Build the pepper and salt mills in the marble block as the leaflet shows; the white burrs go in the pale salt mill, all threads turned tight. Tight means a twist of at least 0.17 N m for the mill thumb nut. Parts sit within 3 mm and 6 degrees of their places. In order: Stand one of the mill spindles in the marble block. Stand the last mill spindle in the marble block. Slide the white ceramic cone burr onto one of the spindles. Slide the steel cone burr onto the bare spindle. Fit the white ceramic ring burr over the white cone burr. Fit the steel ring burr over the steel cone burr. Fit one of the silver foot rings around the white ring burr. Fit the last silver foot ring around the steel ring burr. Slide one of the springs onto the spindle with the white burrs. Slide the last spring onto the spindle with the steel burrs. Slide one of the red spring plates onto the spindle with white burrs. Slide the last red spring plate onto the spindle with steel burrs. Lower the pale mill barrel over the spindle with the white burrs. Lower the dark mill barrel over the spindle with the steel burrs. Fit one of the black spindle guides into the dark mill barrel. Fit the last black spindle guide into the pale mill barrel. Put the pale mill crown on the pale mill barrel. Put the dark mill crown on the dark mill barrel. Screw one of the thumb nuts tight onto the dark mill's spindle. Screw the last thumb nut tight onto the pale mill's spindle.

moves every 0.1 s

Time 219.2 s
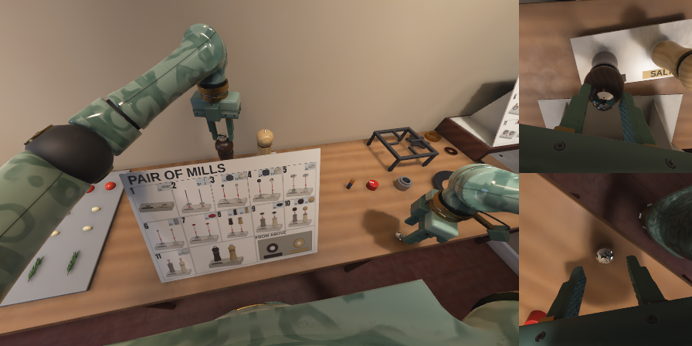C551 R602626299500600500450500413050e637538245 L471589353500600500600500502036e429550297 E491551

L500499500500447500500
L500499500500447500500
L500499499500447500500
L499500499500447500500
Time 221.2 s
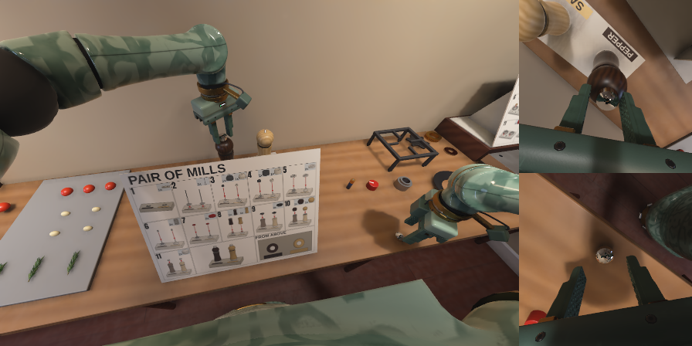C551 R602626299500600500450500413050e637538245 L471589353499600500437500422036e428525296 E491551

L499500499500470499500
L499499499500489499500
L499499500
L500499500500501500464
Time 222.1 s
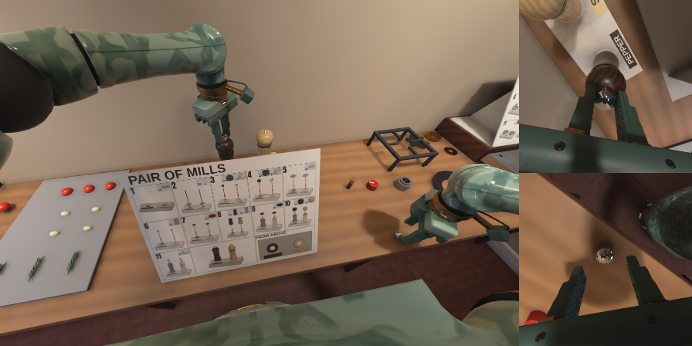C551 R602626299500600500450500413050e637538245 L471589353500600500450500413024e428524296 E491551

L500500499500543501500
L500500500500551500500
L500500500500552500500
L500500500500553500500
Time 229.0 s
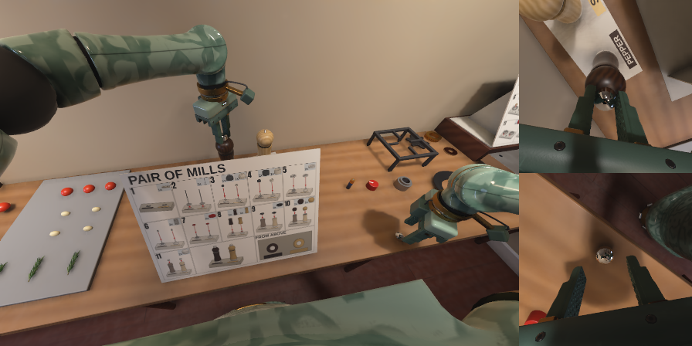C551 R602626299500600500450500413050e637538245 L471589353500600500450500413025e428525296 E491551

L500499500500542500500
L499499499501551500500e495508501
L499499499501553500500
L500499500500553500500
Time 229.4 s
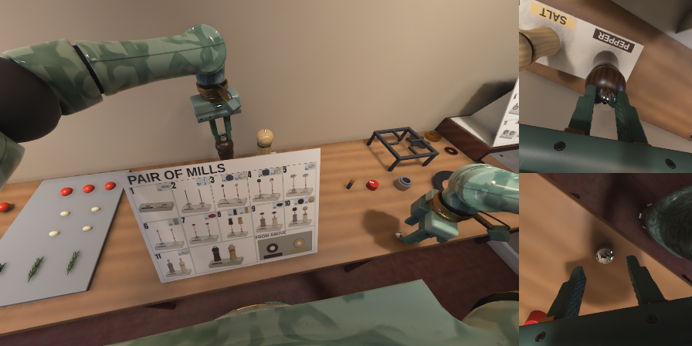C551 R602626299500600500450500413050e637538245 L471589353500600500406500467025e426529296 E491551

L500499500500553500500
L500499499500553500500
L500499499500553500500
L500499499500553500500
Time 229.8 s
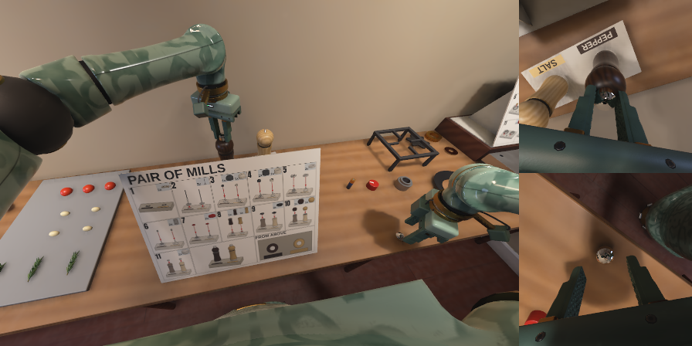C551 R602626299500600500450500413050e637538245 L471589353500600500411500545025e426534297 E491551

L500499500500553500500
L500499500500552500500
L500499499501553500500
L500499499501553500500
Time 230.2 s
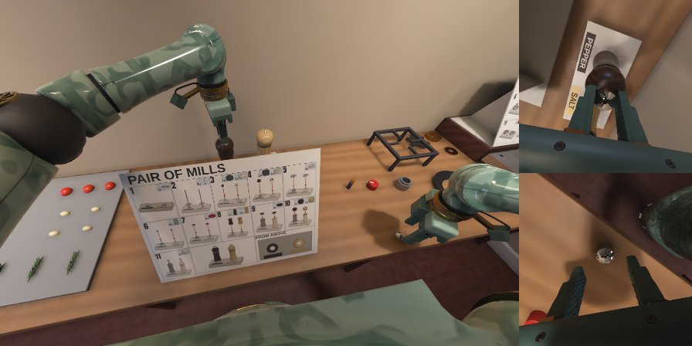C551 R602626299500600500450500413050e637538245 L471589353500600500470500595025e426540297 E491551

L500499500501553500500
L501499500500553500500
L501499500501553500500
L500499499501552500500
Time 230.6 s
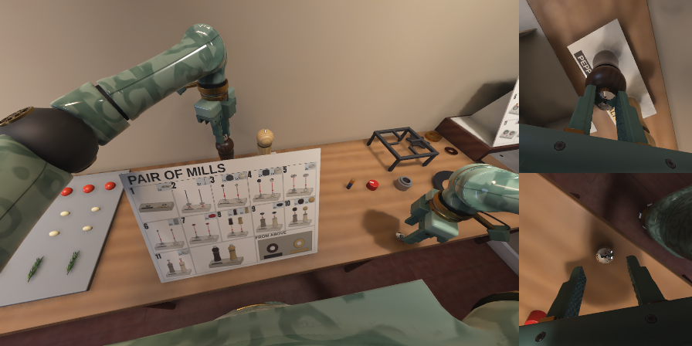C551 R602626299500600500450500413050e637538245 L471589353500600499548501588025e427544297 E491551

L500500499501553500500
L500500500501553500500
L500499500500553500500
L500499500500553500500
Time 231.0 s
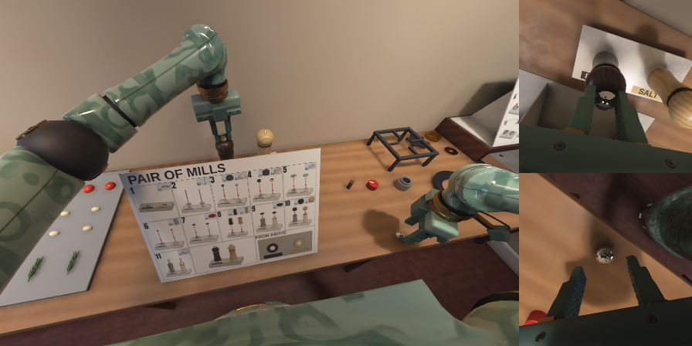C551 R602626299500600500450500413050e637538245 L471589353500600500596500527025e429549297 E491551

L500499500500553500500
L500499499501553499500
L500500499501553499500
L501499499500553500500
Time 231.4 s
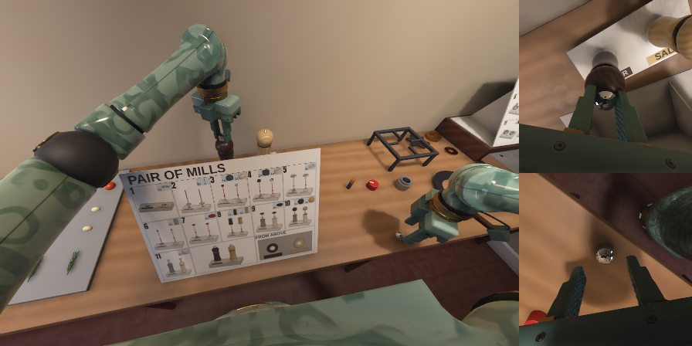C551 R602626299500600500450500413050e637538245 L471589353500600500586500449025e430553297 E491551

L501499500500549500500
L500499500500530500500
L500500499500510500500
hold
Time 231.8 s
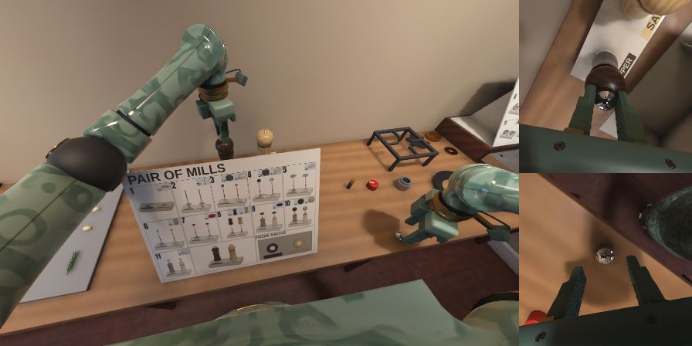C551 R602626299500600500450500413050e637538245 L471589353500600500554500416025e432555296 E491551

L500500500500500500500
hold
hold
L500500499500500500512
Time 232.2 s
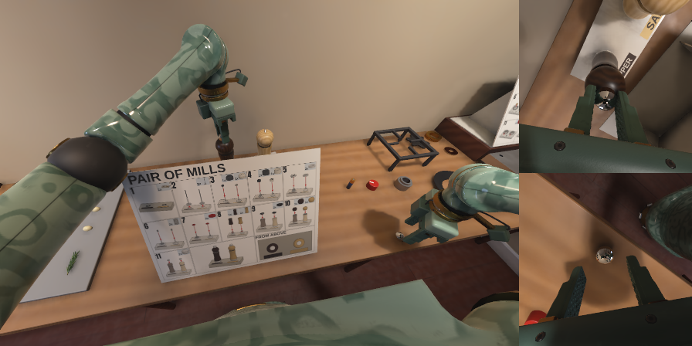C551 R602626299500600500450500413050e637538245 L471589353500600500554500416025e432555296 E491551

hold
hold
hold
L499499500500496500500
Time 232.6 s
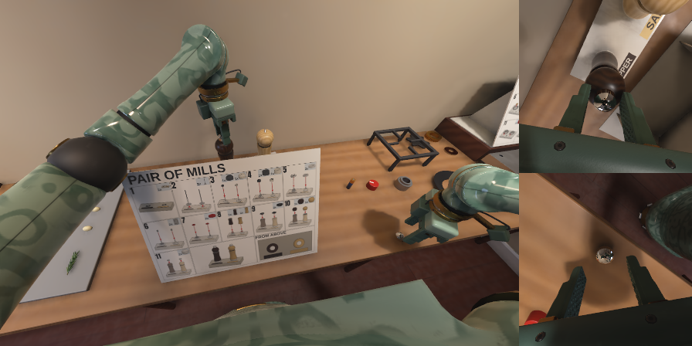C551 R602626299500600500450500413050e637538245 L471589353500600500554500416037e432555296 E491551

L499499500500478500500
L500499500500458500500
L500499499500449500500
L500499499500447500500
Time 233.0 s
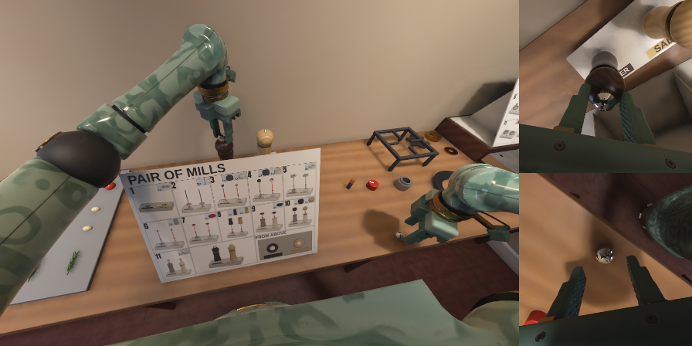C551 R602626299500600500450500413050e637538245 L471589353500600500584500445037e430552297 E491551

L500499500500447500500
L500499500500447500500
L499500500500447500500
L499500499500447500500
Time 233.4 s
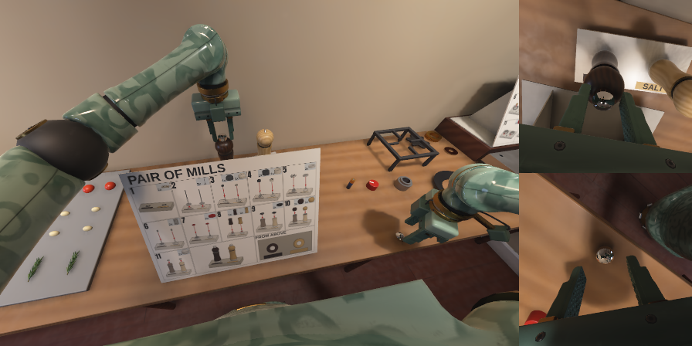C551 R602626299500600500450500413050e637538245 L471589353500600500595500532037e428548297 E491551

L500499499500447500500
L500499500500447500500
L500499500500448500500
L500499500500447500500
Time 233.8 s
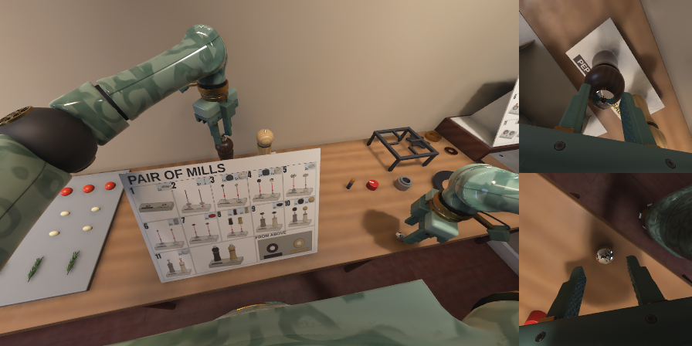C551 R602626299500600500450500413050e637538245 L471589353499600500543500590037e427543297 E491551

L500499499500447499500
L500499499500447499500
L500500499500447500500
L500499500500447500500
